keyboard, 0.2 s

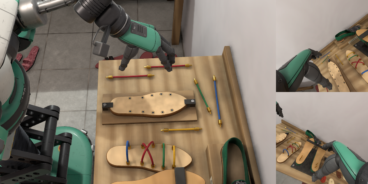R -120 616 143, 12 97 20, 99 -12 0, 96, tips 15 -12 123, 21 106 124, 4 106 125, -13 107 122, -28 104 102. L -2 662 496, 0 100 -1, -100 0 0, 96, tips 15 12 123, 21 -106 124, 4 -106 125, -13 -107 122, -28 -104 102. Base. Camera 1813, -3 84 54, 100 3 0

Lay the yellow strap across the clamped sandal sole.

R> d36 r14 w15 i8 q2 l5
